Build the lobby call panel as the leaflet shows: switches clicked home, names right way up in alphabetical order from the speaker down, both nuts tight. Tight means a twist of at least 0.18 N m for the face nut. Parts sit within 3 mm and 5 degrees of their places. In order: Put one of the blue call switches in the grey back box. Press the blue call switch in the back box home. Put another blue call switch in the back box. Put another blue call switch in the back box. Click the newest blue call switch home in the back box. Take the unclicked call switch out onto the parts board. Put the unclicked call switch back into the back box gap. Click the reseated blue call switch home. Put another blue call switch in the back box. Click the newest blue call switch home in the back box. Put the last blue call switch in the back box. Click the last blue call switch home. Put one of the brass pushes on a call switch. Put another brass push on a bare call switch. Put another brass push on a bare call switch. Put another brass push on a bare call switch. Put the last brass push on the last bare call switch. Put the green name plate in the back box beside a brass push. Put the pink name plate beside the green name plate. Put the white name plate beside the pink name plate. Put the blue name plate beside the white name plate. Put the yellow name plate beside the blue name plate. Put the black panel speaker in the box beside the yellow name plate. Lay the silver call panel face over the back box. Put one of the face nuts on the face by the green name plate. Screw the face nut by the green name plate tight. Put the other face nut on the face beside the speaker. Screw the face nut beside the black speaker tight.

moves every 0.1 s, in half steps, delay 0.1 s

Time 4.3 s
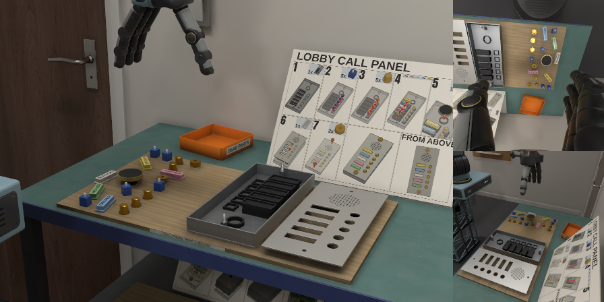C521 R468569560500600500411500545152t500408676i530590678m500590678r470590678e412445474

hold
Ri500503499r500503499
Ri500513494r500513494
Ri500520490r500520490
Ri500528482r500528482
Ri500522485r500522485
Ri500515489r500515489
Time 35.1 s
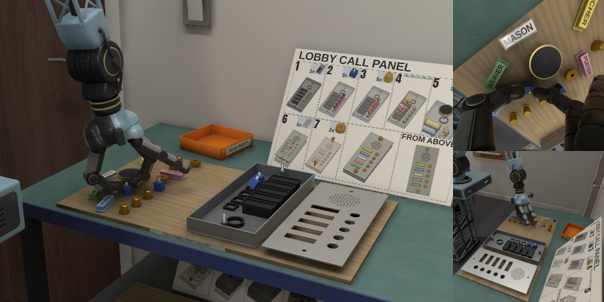C521 R446636553516598508589482542012t500481659i530623659m500517661r470625657e404461514

Rt500505496i500495504m500490494r500493506
R500498500i500491507m500491495r500492507
R502490500t500506497i500491507m500491496r500490508
R510476499500498500500i500492506r500492505
R522458497500494498500i500492505r500494505
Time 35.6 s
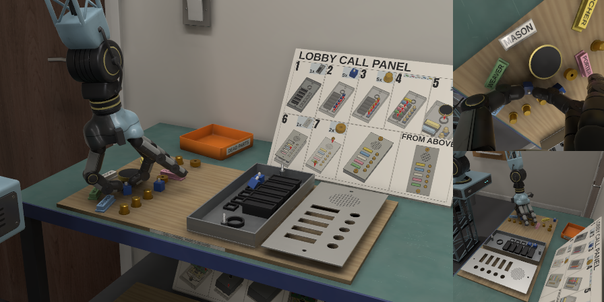C521 R446635553516598507589482542012t500481658i530615665m500516659r470615665e404460513

R540444497500488498500t500506497i500493505
R560436497498480496500i500494504r500493504
R582440496497476494500i500494504
R592454495497472494500i500498501
R596470497499472492500r500494503
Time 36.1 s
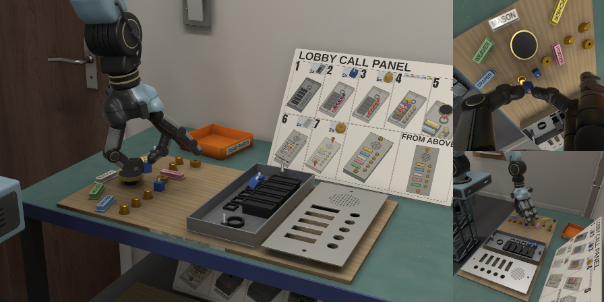C521 R459621552518598509581480555011t500481658i530605672m500516660r470605672e408454500

R598486497499472492500i500500499
R598496497499470492500i500498501r500495502e554512494
R602506496501468492500i500497502r500496502e555518502
R604514494501470492500i500495503r500496502e559522503
R596528493501472492500i500497501r500497501e571528502
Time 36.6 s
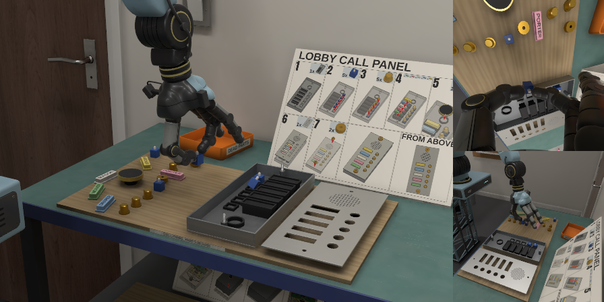C521 R483617551521597513563477574011t500481658i530603673m500516660r470598675e422455495

R584540496501476492500i500499500
R564546497501480494500i500499500
R544544499502486496500i500497501
R524532499502492498500
R510518501502496498500i500496501
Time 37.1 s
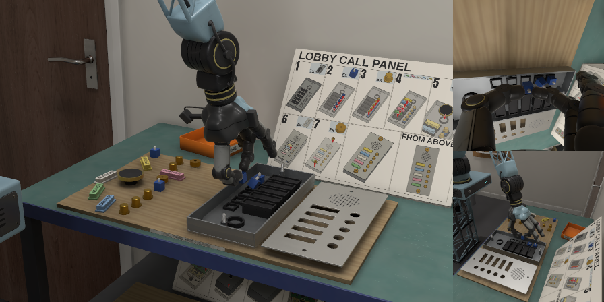C521 R507627549522596518543474587011t500481658i530599675m500516660r470595676e441464496

R502506500
R500502498
hold
hold
hold
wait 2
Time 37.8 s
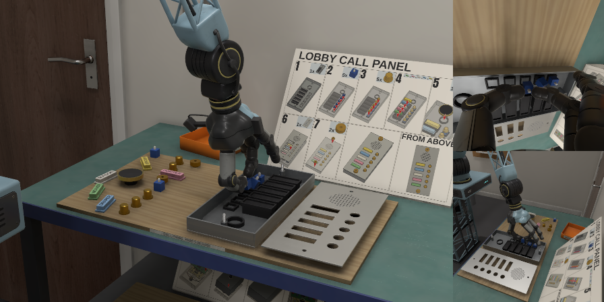C521 R508630549523595519541473587011t500481658i530595676m500516660r470595676e444466496

R498506498513500494500
R498512496523498489500
R499510494519498492500
R498508498511500495500
R498506502
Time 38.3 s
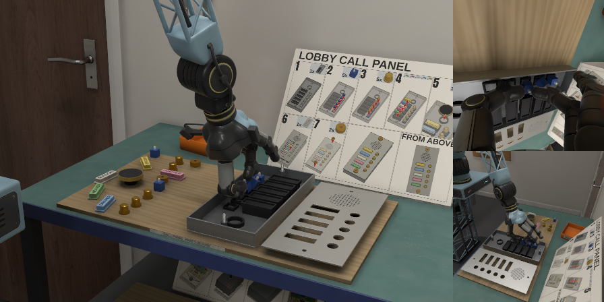C521 R508631549528591530538460583011t500481658i530595676m500516660r470595676e449466490

R500506500
R500504498
R498504498
hold
R498500500
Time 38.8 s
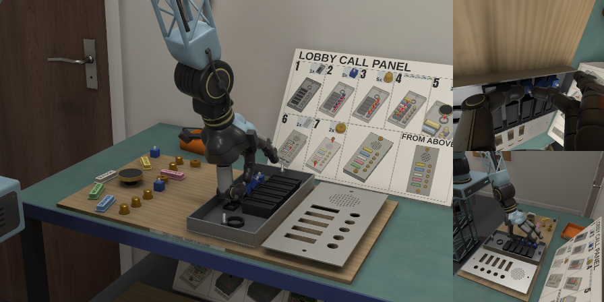C521 R508633549529590531538459583011t500482658i530595676m500516660r470595676e450467489

R496500498
R496502498500500502500
R498504498501500508500
R502504500500500514500
R506504499500500518500
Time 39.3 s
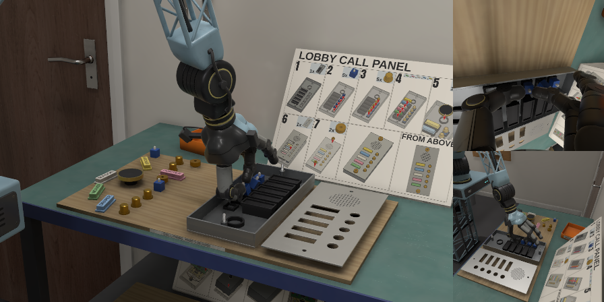C521 R507633548527591532539460583011t500482658i530595676m500517660r470595676e452467487

R506504499502500518500
hold
R502500500500500504500
hold
Rm500490495
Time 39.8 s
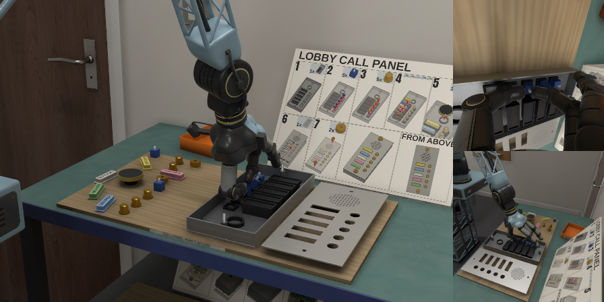C521 R508633548517593532543464583011t500482657i530595676m500517660r470595676e459470479

Rt500503498m500492496
Rt500501500m500497499
Rt500499500m500501500
hold
Rt500498500m500502500
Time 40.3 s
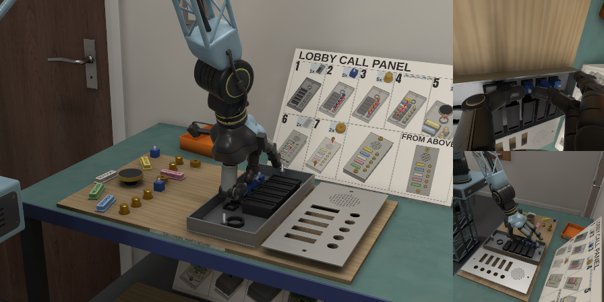C521 R508633548517593532543464583011t500482657i530595676m500517660r470595676e459470479

hold
Rt500498500i500502499r500502499
R500494502t500498500
R502484504498500502500t500498500
R505476509494500503500i500511494r500511494
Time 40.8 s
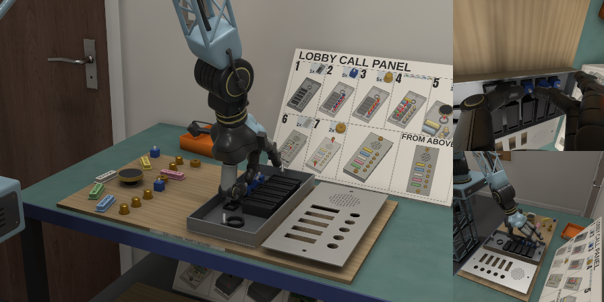C521 R508632549516593532544464583015t500480657i530596675m500519660r470596675e459469479

R508476515494498503500i500519490r500519489
R513484527494498503500i500518490r500520488
R516492532494500503500i500517489r500517489
R514498533i500511491r500511492
R511502525496500500500t500500501i500508493r500507494
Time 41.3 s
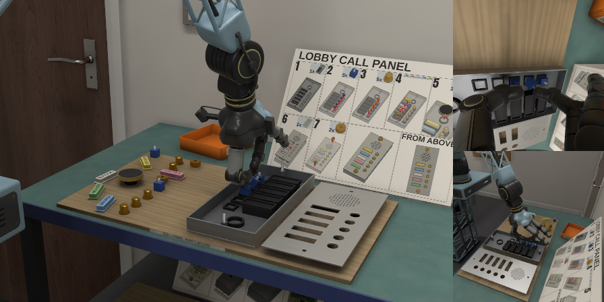C521 R511628555514595527544470585016t500479657i530618663m500519660r470619662e456469483

R507506511i500504497
R502510504i500505496r500503498
R502512498
R500518500
R500522500
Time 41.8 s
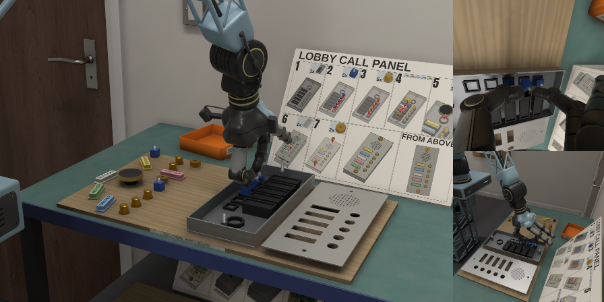C521 R513629557513596525544471585014t500481656i530624657m500519660r470624657e457471487

R500522500t500497503
Rt500496504
Rt500494505
hold
Rt500493506
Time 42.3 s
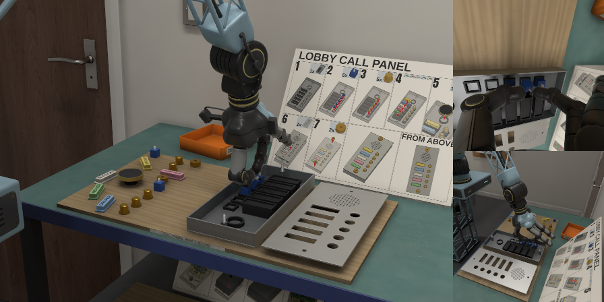C521 R513630557513596524544473585012t500483655i530624657m500519660r470625657e457471488

Rt500492506
R500512502
R502506502t500491507
R502492500
R502478500500500500500t500492505
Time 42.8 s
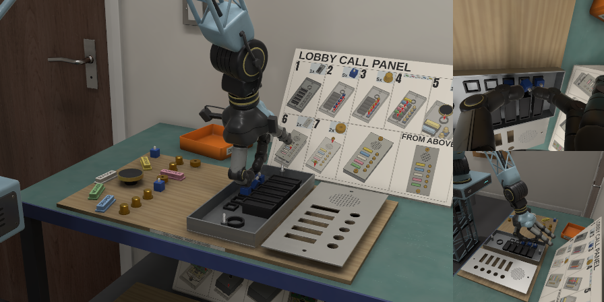C521 R513629557513596524544472585016t500479658i530624657m500519660r470625657e456471488

R506466499491500505500
R510458501479498511500t500502498
R516462500470498516500t500505496
R520470498466500516500t500506496
R516480498471502513500
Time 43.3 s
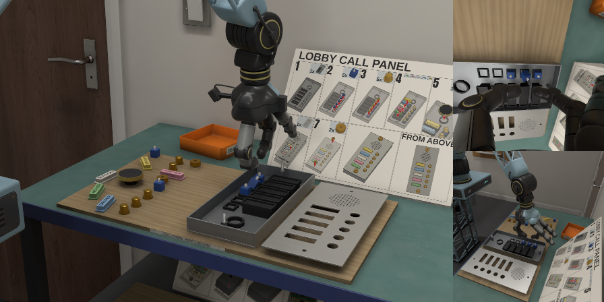C521 R515620556504600508545491589019t500476660i530625657m500519660r470625657e453470491

R510488499479500509500
R506494497489500505500
R502498500
hold
hold
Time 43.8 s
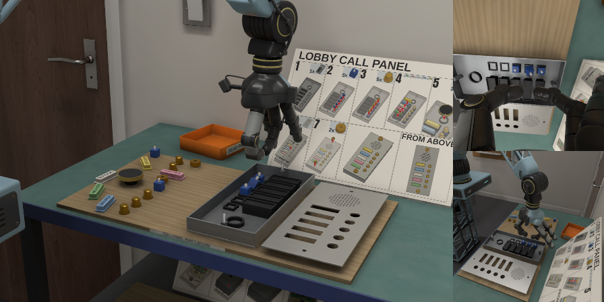C521 R517618555497600496546505589016t500479658i530625657m500519660r470625657e454474497

Rt500498503m500503502
Rt500483514m500517513
Rt500457522m500544521
Rt500439516m500559516
Rt500444506m500554505
Rt500465498
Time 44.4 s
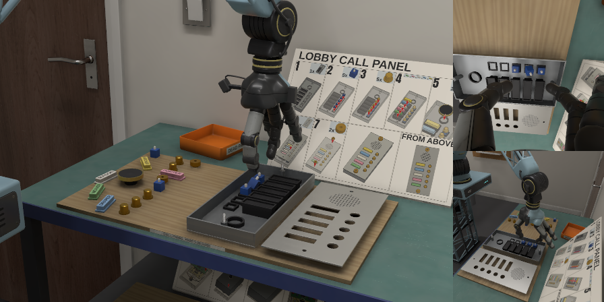C521 R517618555497600496546505589088t500446679i530625657m500557681r470625657e454474497

Rt500481496m500515497
hold
Rm500502499
Rt500502499m500497499
Rt500506500m500493500
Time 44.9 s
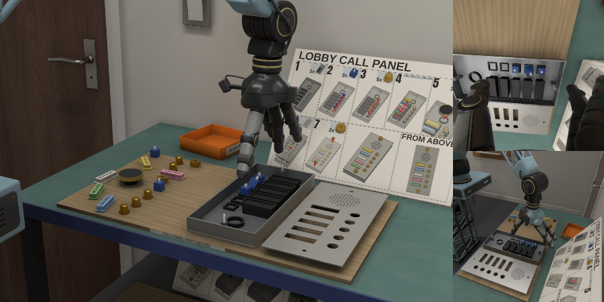C521 R517618555497600496546505589152t500408676i530625657m500590678r470625657e454474497

Rt500509500m500491500
Rt500510499m500490500
Rt500510499m500490499
Rt500508499m500489499
Rt500507500m500489500
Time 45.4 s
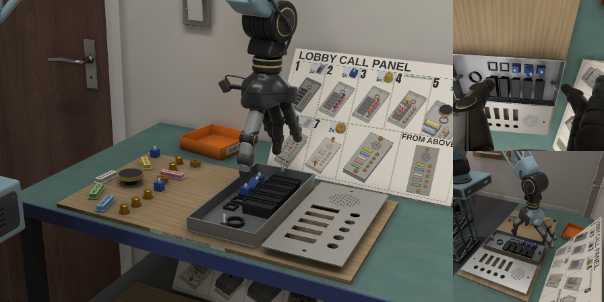C521 R517618555497600496546505589133t500420676i530625657m500577678r470625657e454474497

Rt500506500m500489500
Rt500507500m500489500
Rt500507499m500489500
Rt500508499m500489500
Rt500508499m500488500
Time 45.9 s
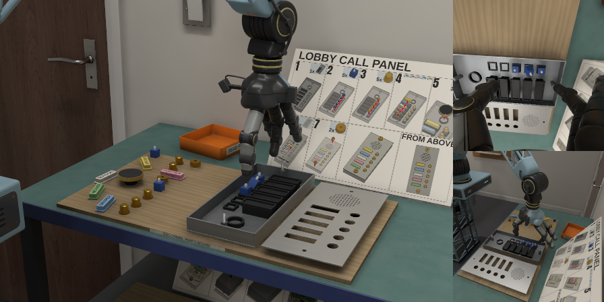C521 R517618555497600496546505589107t500430676i530625657m500560678r470625657e454474497

Rt500509500m500488500
Rt500509500m500488500
Rt500510500m500488500
Rt500510500m500488500
Rt500509500m500488500
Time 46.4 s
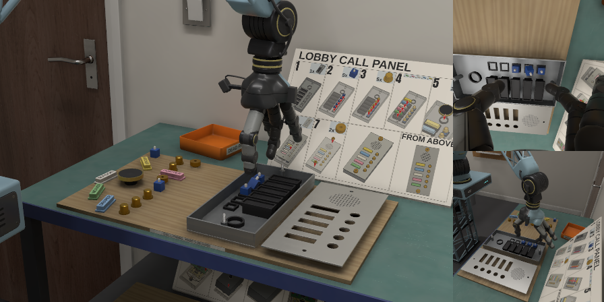C521 R517618555497600496546505589078t500441676i530625657m500543678r470625657e454474497

Rt500509500m500488500
Rt500510500m500488500
Rt500512500m500488500
Rt500512500m500488500
Rt500512500m500495500
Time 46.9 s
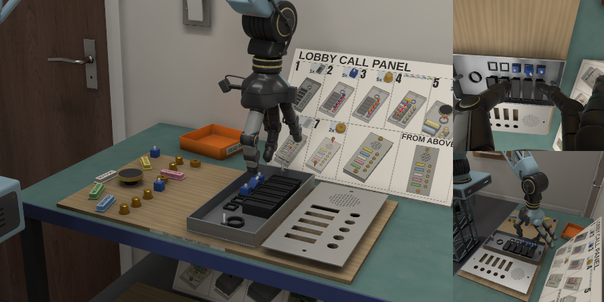C521 R517618555497600496546505589048t500455676i530625657m500526678r470625657e454474497

Rt500512500m500495500
Rt500512500m500497500
Rt500512500
Rt500512500
Rt500501499m500497499
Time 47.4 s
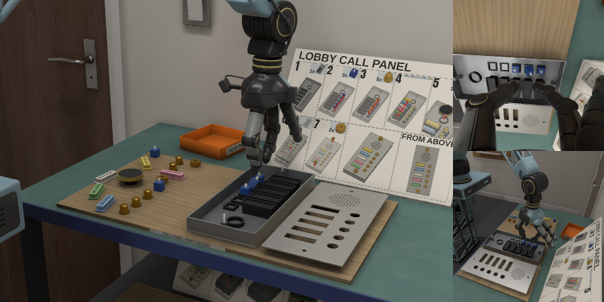C521 R517618555497600496546505589023t500471676i530625657m500518678r470625657e454474497

Rt500502499i500498502m500492498r500497503
Rt500502500i500500499m500499500r500501500
Rm500502501
Rt500503501r500501499
Rt500504500i500503497
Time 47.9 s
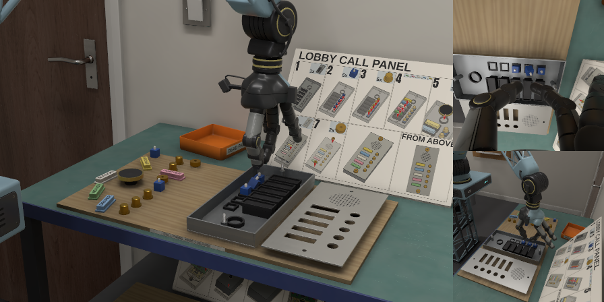C521 R517618555497600496546505589013t500477675i530622659m500514677r470624657e454474497

Rt500502499i500504497m500496498r500499500
R500502500t500501500i500505496m500501500r500501499
R500504500t500502500m500501500r500503497
R500504500
R500504500
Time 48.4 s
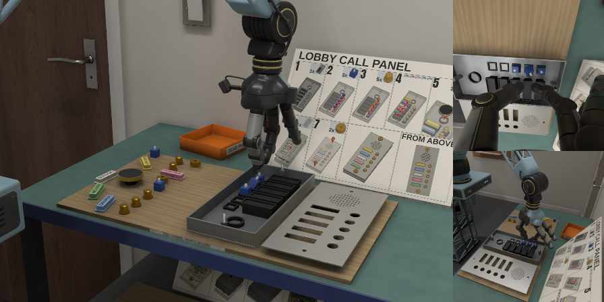C521 R517618555497600496546505589012t500480675i530624658m500516678r470621660e455474498

R500504500
R500504500
hold
R498502500
R498504500
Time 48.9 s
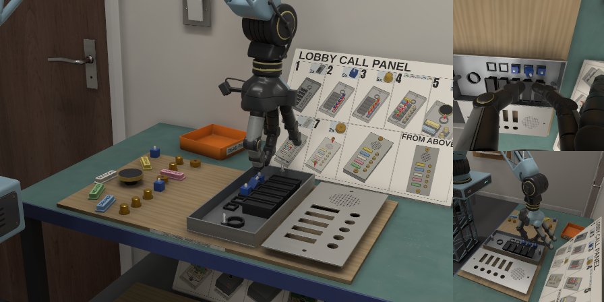C521 R517620555497600496546505589011t500481676i530623658m500516678r470622659e455475498

R500504500
R500504500
R500504500
R500504500
R500504500
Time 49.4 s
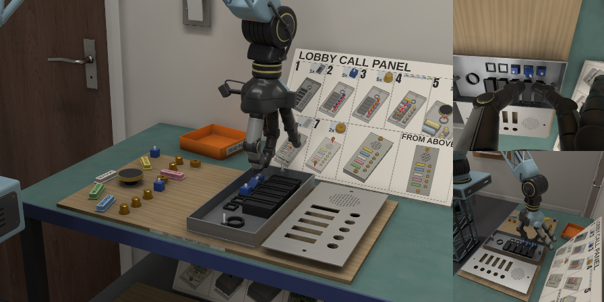C521 R517621556497600496546505589011t500481676i530623658m500516678r470622659e455475498

R500504498
hold
R500504500
R500504500
R500504500
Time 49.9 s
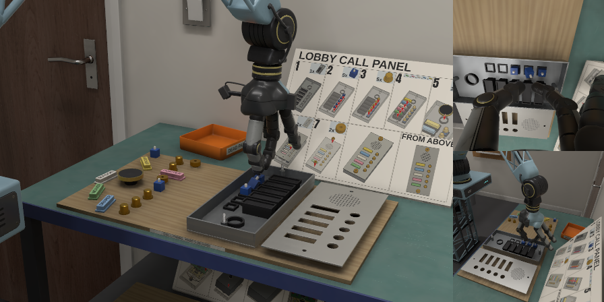C521 R517622555497600496546505589011t500481676i530623658m500516678r470622659e456476499

R500504500
R500504500
R500504500
R500504500
R500504500
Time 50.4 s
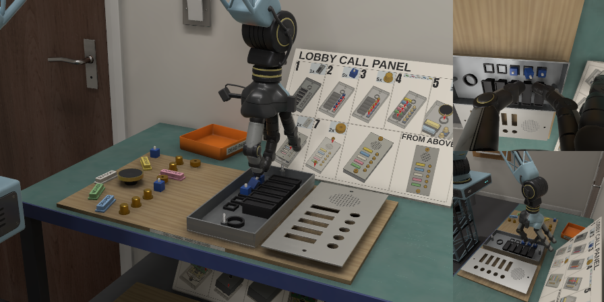C521 R517623555497600496546505589011t500481676i530623658m500516678r470622659e456476499

R500504500
hold
hold
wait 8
R500506500
R500512500
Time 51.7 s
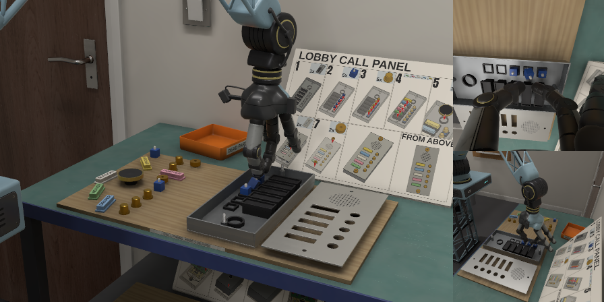C521 R517624555497600496546505589011t500481676i530623658m500516678r470622659e456477499

R500518498
R500518498
R500514500
R500508500
R500504500
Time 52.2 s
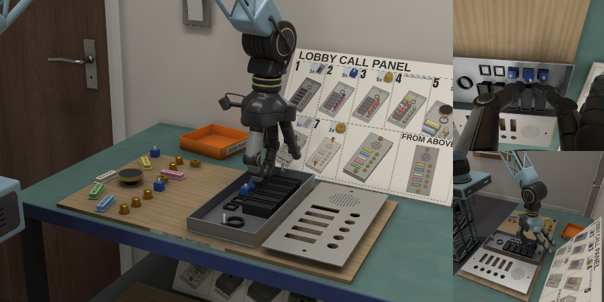C521 R517628555497600496546505589011t500482676i530623658m500516678r470622659e458479500

hold
hold
R498500498
Rm500501501
R496498496
R494496497
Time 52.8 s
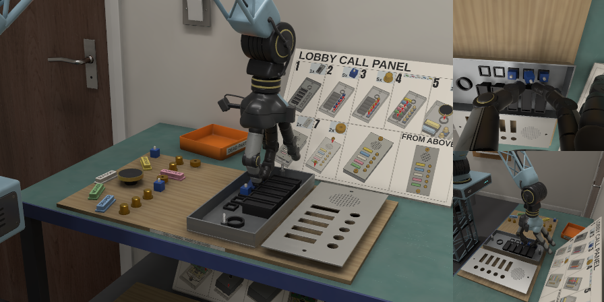C521 R517628555497600496546505589011t500482676i530623658m500517678r470622659e458479500

R492496497
R492496499
R492496499
R492496497
R492498497
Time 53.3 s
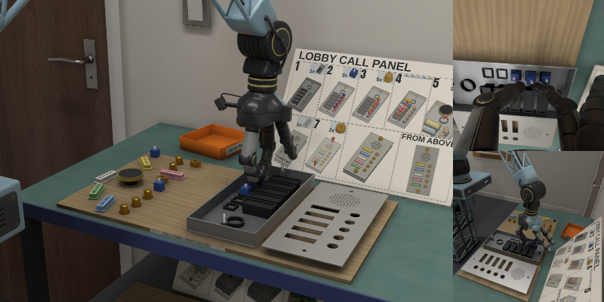C521 R515627555498600496546505589012t500481676i530623658m500517679r470622659e456477500

R492498497
R494498499
R496500498m500499499
hold
R498500498
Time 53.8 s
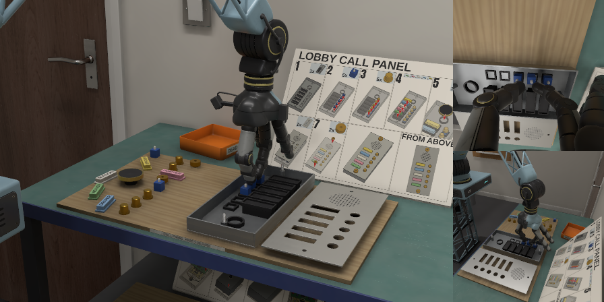C521 R513627554498600496546505589012t500481676i530623658m500517678r470622659e455476499

hold
hold
Rt500499501
hold
Rt500498501
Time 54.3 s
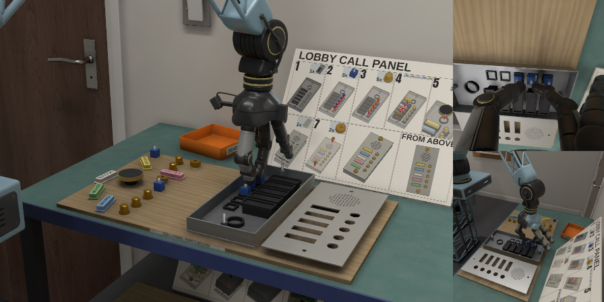C521 R513627554497600496546505589011t500482675i530623658m500517678r470622659e455476499

hold
hold
R498500502502500498500
R498500504504498498500t500497501
R496500504506498497500
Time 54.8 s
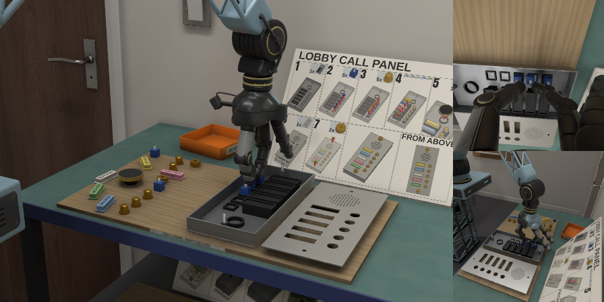C521 R513627554498600496546504589011t500482676i530623658m500517678r470622659e455476499

R496502504508500497500
R495502505508500497500
R493502505508498497500t500499500
R492504503506498497500
R494504499504500498500
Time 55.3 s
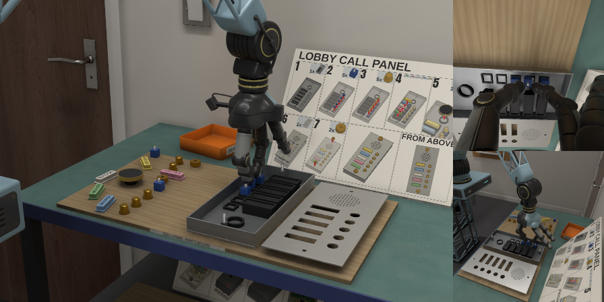C521 R512627556501600502545498589012t500481676i530623658m500517678r470622659e454474497

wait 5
Rt500497501
hold
hold
Rt500502501m500497501r500503498
Rt500504500m500496500
Rm500496500
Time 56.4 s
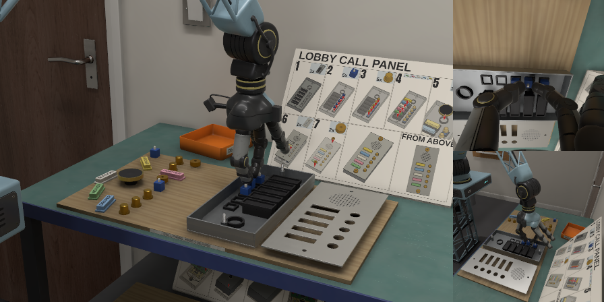C521 R511627556502600504545496589011t500482676i530623658m500516678r470623659e454473497

Rt500501500m500498500
Rt500502499i500500499m500494498r500498501
Rt500504498i500496503m500492496r500493506
Ri500494505r500493506
Rt500505499i500495504m500493498r500493506
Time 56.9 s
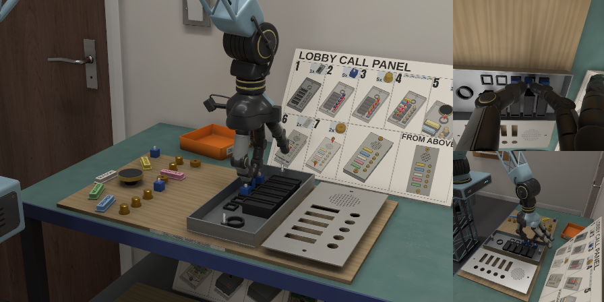C521 R511627556502600504545496589003t500485675i530618663m500511677r470621660e454473497

Rt500504499i500497502m500494499r500492506
Rt500504499i500497502m500494498r500492506
Ri500498502r500492505
Ri500499500r500492505
Rr500492505
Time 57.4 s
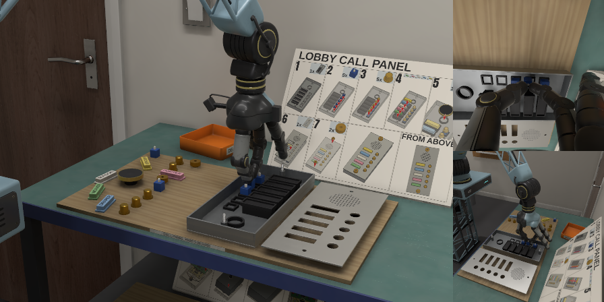C521 R511627556502600504545496589001t500486675i530609670m500510677r470611668e454473497

Ri500498501r500492505
Ri500493504r500492505
hold
R500500500
R500498500i500495502r500499500
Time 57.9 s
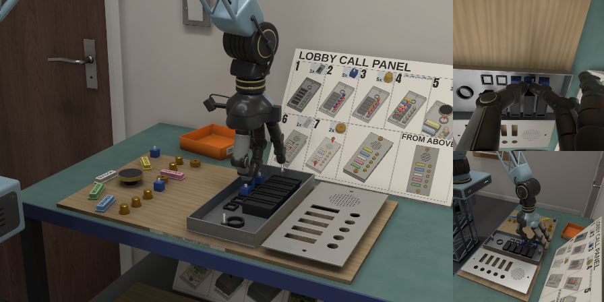C521 R511627556502600504545496589001t500486675i530603673m500510677r470599675e454473497

hold
R500498500i500496502m500494498
Ri500495502r500498501
R500498500r500497501
Rt500504499i500497501m500493498
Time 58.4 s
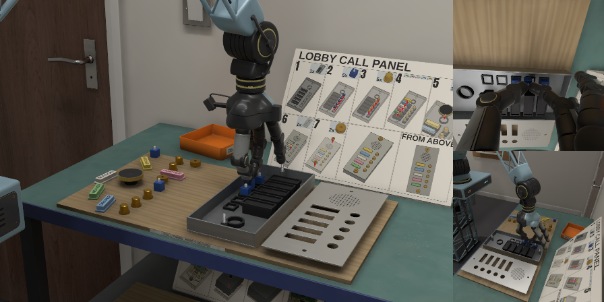C521 R511627556502600504545496589000t500487675i530597675m500510677r470598675e454473497

hold
Rr500499500
Rt500505499m500493497
R500498500m500492497
R500496500t500505498
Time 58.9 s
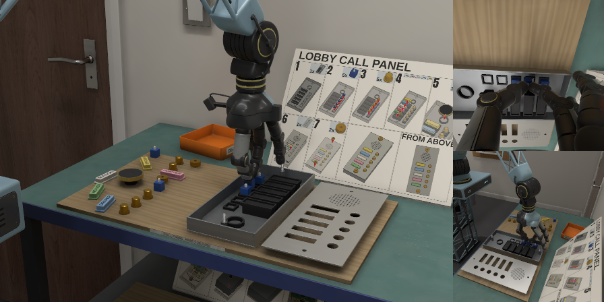C521 R511627556502600504545496589000t500487675i530594676m500510678r470594676e454473496

R500490500500500498500
R498482500498500496500
R494476503497500494500
R493472505495500491500
R492474503493500489500m500491496
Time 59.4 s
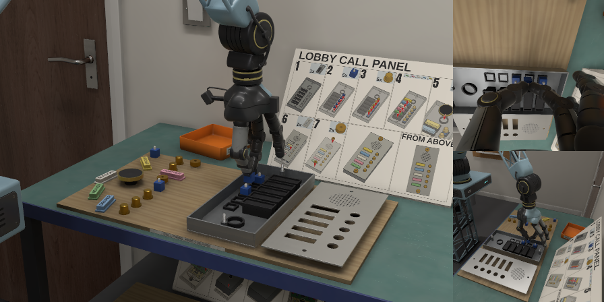C521 R510622556505600502545496589000t500488675i530594676m500509678r470594676e450471497

R492478503495500491500t500504499r500501500
R496488500495500495500m500494497
R500496500
Rr500499500
Rm500493497
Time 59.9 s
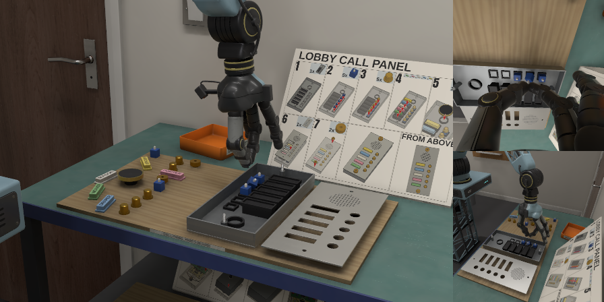C521 R509619556511599498544497590000t500489675i530594676m500508677r470595676e444468500

hold
Rt500500501i500502499m500497499r500502499
Rt500484506i500510495m500517506r500510495
Rt500451509i500520489m500551508r500517491
Rt500432504i500521487m500563505r500522487
Rt500439498i500516489m500564496r500517489
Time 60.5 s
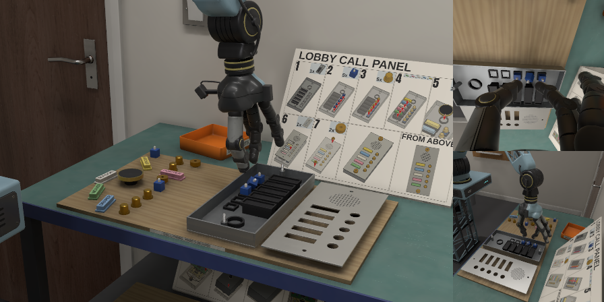C521 R510619556511599498544497590047t500465683i530607670m500536685r470606670e444468500

Rt500458493i500514489m500541493r500514490
Rt500475493i500509493m500523494r500509492
Rt500486495r500506495
hold
Rt500499498m500498499
